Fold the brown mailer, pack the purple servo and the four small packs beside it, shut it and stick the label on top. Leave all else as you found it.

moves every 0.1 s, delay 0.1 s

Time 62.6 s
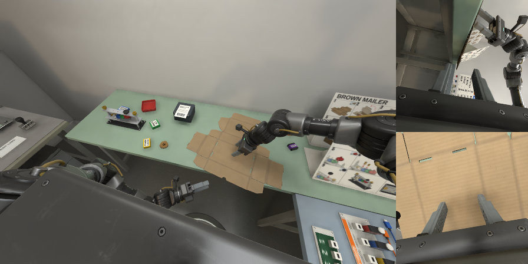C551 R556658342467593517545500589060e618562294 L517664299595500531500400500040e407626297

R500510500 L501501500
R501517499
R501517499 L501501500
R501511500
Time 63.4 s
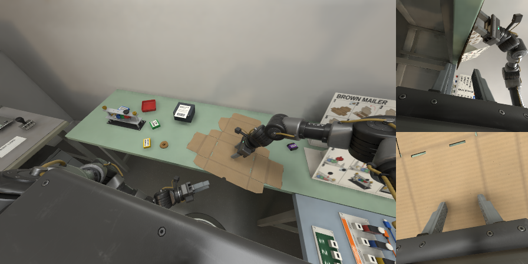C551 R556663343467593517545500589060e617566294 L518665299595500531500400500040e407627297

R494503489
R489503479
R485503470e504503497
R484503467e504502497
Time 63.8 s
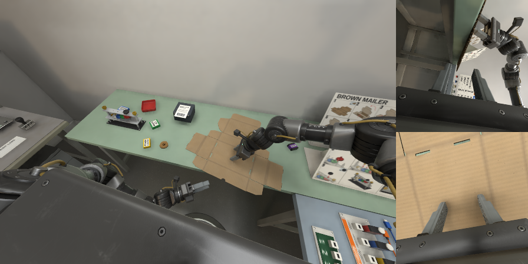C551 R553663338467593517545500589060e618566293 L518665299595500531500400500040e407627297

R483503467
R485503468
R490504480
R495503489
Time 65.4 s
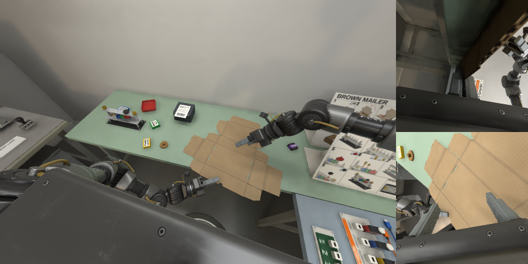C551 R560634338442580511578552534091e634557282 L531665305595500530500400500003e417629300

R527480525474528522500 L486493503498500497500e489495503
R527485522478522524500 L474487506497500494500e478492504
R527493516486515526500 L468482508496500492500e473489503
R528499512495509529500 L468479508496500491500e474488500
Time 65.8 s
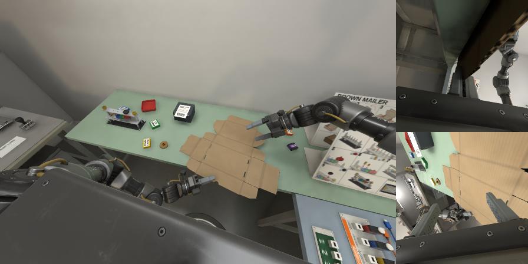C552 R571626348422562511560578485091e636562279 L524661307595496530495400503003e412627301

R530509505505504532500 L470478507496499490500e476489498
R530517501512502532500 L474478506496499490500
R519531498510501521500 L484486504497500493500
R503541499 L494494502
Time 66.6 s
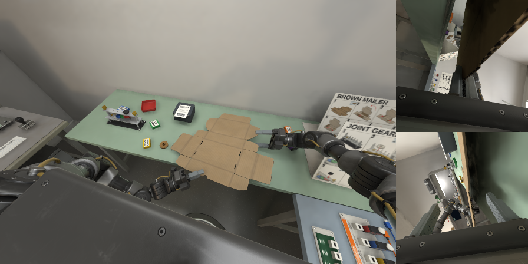C552 R580642350404520519518598490091e627588278 L512652310594486531482402510003e401621301

R466508506
R468507506500500500460
R479504504500500500460
R492501501500500500460
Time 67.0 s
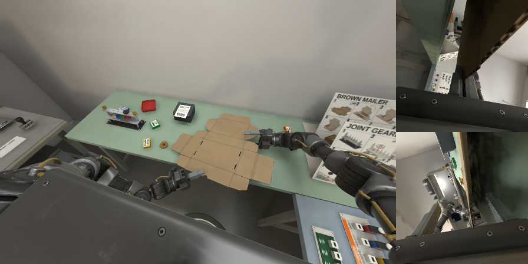C552 R565646353404520519518598490079e622592280 L512652310594486531482402510003e401621301

R500500500500500500460
R501500500500500500460
R500500500500500500460
R499499500500500500471
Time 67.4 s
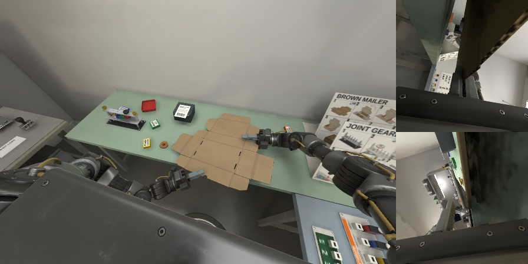C551 R565646354404520519518598490022e621593280 L512652310594485531482402510003e401621301

hold
hold
L500500500
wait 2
R500501499511498497500 L501499501488503509500
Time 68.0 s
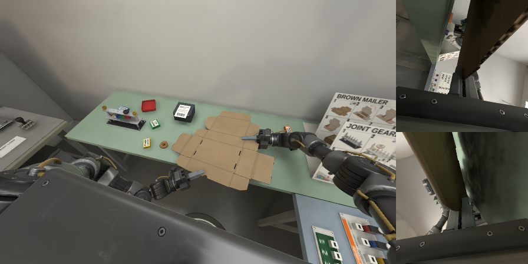C552 R565646354404520519518598490003e621593280 L512652310594485531481402509003e401621301

R500503498521496494500 L501499502475506518500
R500504497527496493500 L502497504469507523500
R500504495527496493500 L505499504468507523500e491455539
R504504494527496493500 L510499505468506523500e505455545
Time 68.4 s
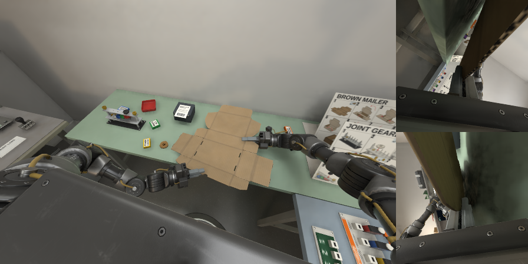C551 R565647353405522520526595518003e624592279 L512652311596516524505409541003e395611308

R507505493528496493500 L516500506468505524500e520454550
R510507492528497493500 L520502508468505524500e534452553
R510507492528498493500 L521503510468504523500e547450553
R510507491528499493500 L522506511468503523500
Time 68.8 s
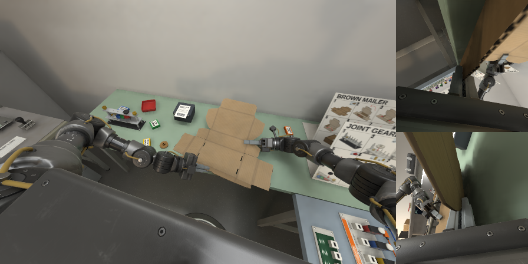C552 R568650350406523525533579552003e628592274 L518652313585552503534442574003e401593327

R509507490526499493500 L522506512468502524500
R510505493517499496500 L521504513466502522500
R511504497 L520503513466501520500
R511501500501499499500 L519505514465500519500e556489512
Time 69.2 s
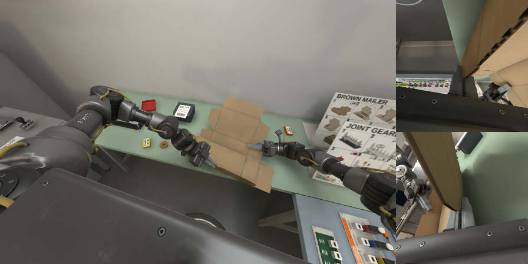C551 R572652347407522531538558572003e633594269 L526653319566570471546493588003e423576343

R512501501 L519507513466500519500
R513501501 L520510512466500520500
R513501500 L519511510468500518529
R509500500 L513508506479500512500
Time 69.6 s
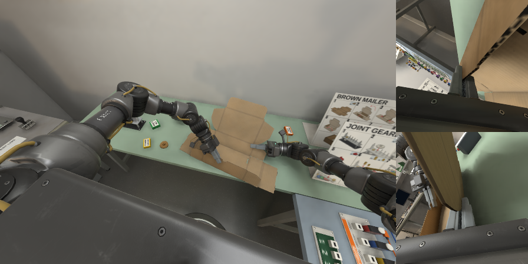C551 R577652347407522530537558572003e633593268 L534654324548562438541547578003e445574346

hold
hold
hold
hold
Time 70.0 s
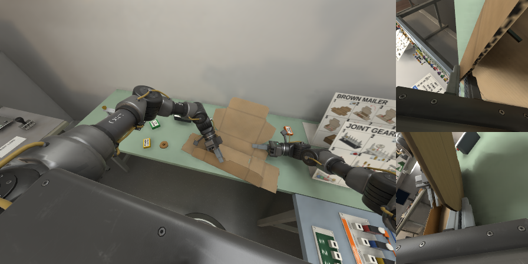C551 R579652347407523530538558572003e634593268 L536656325544557430537559572017e458577344

hold
hold
L501499502503500499500
L506494511516500492500
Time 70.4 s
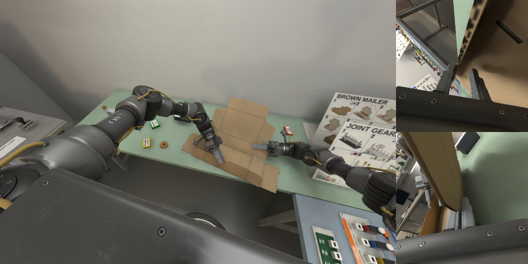C551 R579652347407523530538558572003e633593268 L536656324544557431538558572032e457577344

R499500500 L511488521530500485500
L511489521538500480500e464483507
L508498516537500481500e467492503
L506515512524499487500
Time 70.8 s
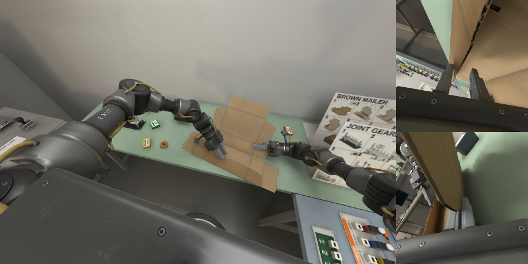C551 R579652347408523532539558572003e634593268 L540653331557570457546517587032e448572346

L506527513
L504526510
hold
L502524508
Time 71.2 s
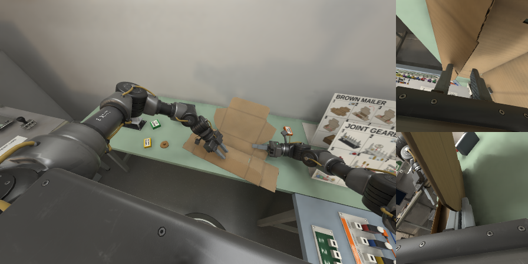C551 R580652348408523532540555573003e634594269 L542655335564568464548502588035e445575347

hold
hold
hold
hold
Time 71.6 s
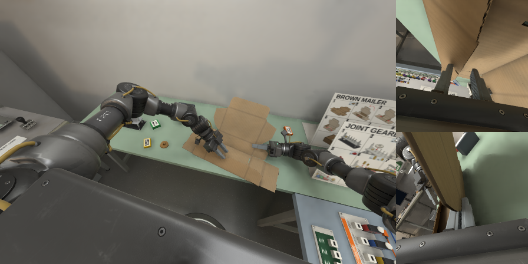C551 R580652348408523532539556573003e634593269 L542656335563568463548503588034e445575347

hold
hold
hold
hold
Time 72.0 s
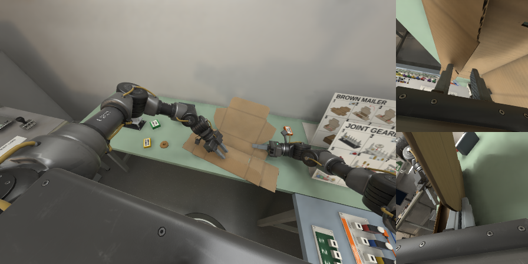C551 R580652348408523532539556573003e634593269 L542656335563568464548503588034e445575347

hold
hold
hold
hold
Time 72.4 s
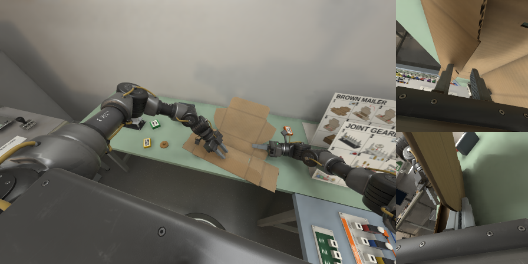C551 R580652348408523532539556573003e634593269 L542656335563568464547502588034e445575347

hold
hold
hold
hold
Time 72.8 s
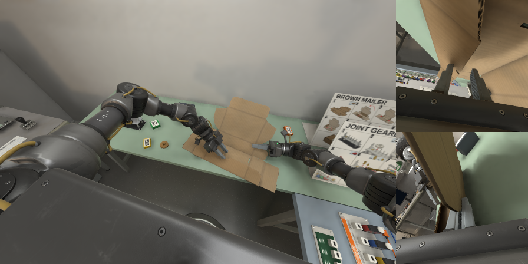C551 R580652348408523532539556573003e634593269 L542656335564568464547502588034e445575346

hold
L498504500
L495491494
L492484487
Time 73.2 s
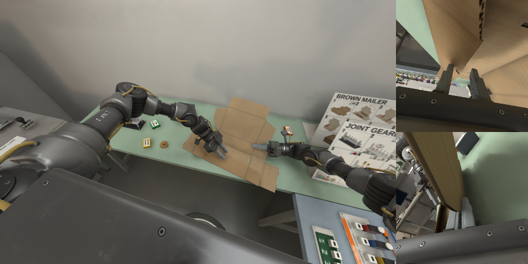C551 R579652347408523532539557572003e634593268 L541655334563570466546502589032e444575346

L490481480
L487485475e485490501
R499500499501499499500 L484489475501500500500e483492500
R499500498505500498500 L473491482503500499500e471493498
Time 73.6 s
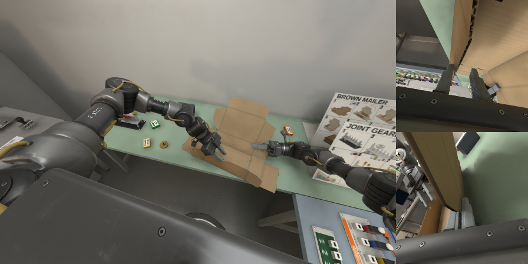C551 R579652347407523530538558572003e634593268 L537649327563571468546500589032e438571346

R498500496509500496500 L461491492505502498500e460491496
R497498494511500494500 L456485506507508499500e462479497
R497497494512499494500 L457481517508517501500e474467499
R498498495512500494500 L457485526511528504500e492460502
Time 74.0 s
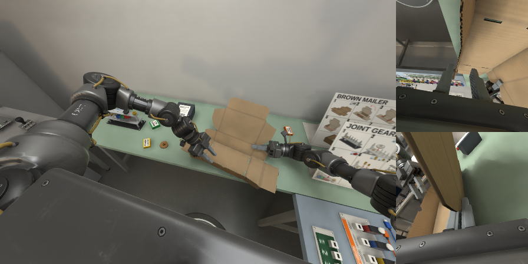C551 R578651346409524532540549577003e636591266 L524645323563572470549493587032e424566345

R499500495511500495500 L456492531515536506500e507458505
R499499495511500495500 L456495533518541505500e516457505
R498499494511499494500 L458496533519542503528e519463503
R497498494512499494500 L467499531520542496500e513477501
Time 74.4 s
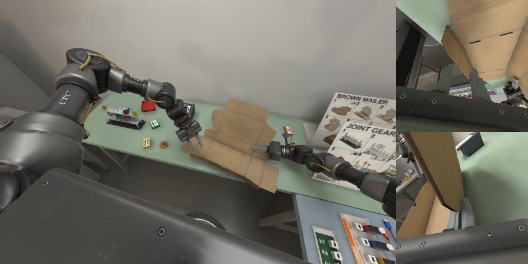C552 R577651343411526537544532584003e639589263 L503640336540583461586481547032e423549346

R497498494512499494500 L479503527519541488500e503493500
R497498495511500495500 L491506523520540480500e492507498
R498499496510500495500 L500507521521539475500
R498502496508500496500 L504509519522539472500
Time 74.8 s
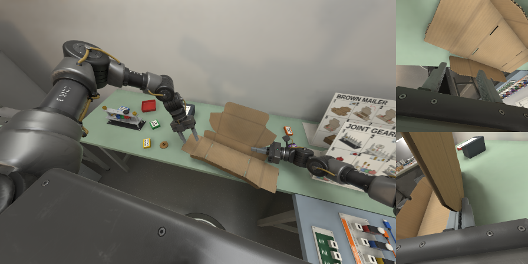C551 R576650341413528541546516587003e642588260 L496641347536586465589457486060e424545346

R498502496507500497500 L505509519524539471500e484518497
R499504497506500498500 L506509518526538471500
R499506497505500498500 L506508518527536472500
L506508519530535472500e488519497
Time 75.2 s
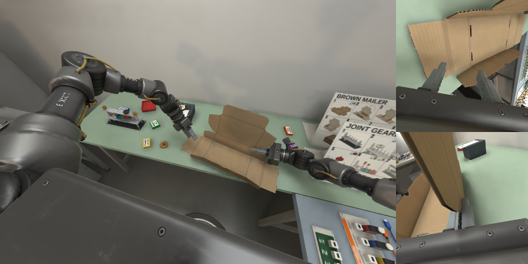C551 R575650340414527543546505588003e643587259 L499644354552580470545444430060e419551345

L506509519531533473500
L507510518531530475500
L509510518529525477500
L512513516524517481500
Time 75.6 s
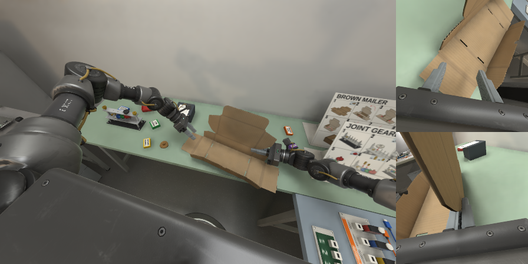C551 R575650340414527544546504589003e644587259 L502648362567570475491475404060e416558344

L515516514518508485500
L520519512510499488500
L521520511504493491500
L515514507501493495500
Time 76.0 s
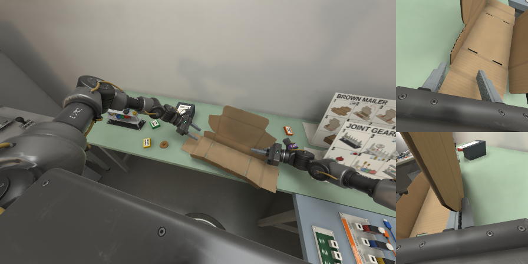C551 R575650340414527544546504589003e644587259 L507653367577561482478499402060e417568343

hold
hold
hold
hold
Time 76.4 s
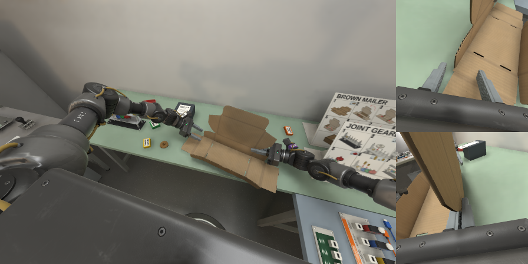C551 R575650340414527544546504589003e644587259 L510657368581558487484501401060e418573343

hold
hold
L501501502
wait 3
L508503497
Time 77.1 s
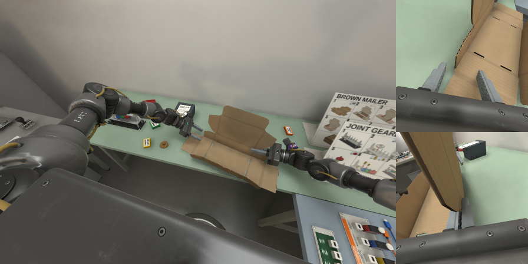C551 R575650340414527544546504589003e644587259 L511657368581558487484500401060e419573343

L515506494
L519507491500501500500
L515506490500502500500
L502504480500511500500
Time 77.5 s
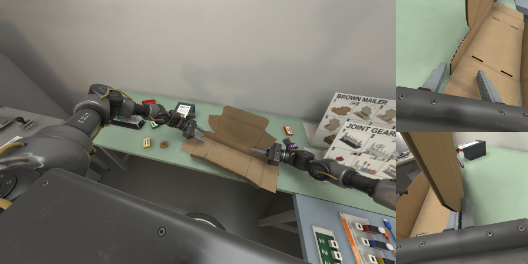C551 R575650340414527544546504589003e644587259 L516659366581558486483500401060e422575343

L491502469499520500500
L492501465499521500500
L502501466500518500500
L517500471500511500500e513501502
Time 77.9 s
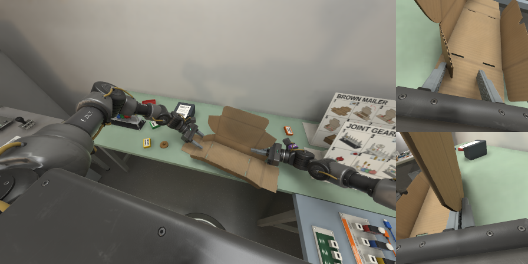C551 R575650340414527543546504589003e644587259 L514659355576557470463500407060e424574344

L528500478500505500500
L534501481499502500500
L530501486
L501501500
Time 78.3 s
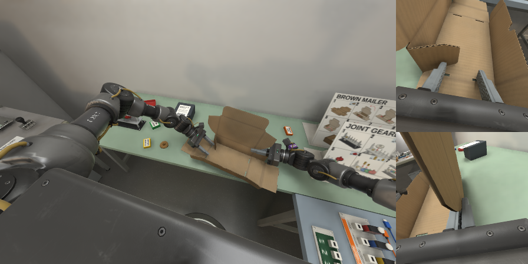C551 R575650340414527543546504589003e644587259 L523659345573557462454500411060e431575345

L467500515
L445500524
R499507500 L442500520500500500490
R499507500500500499500 L447500503501500502500
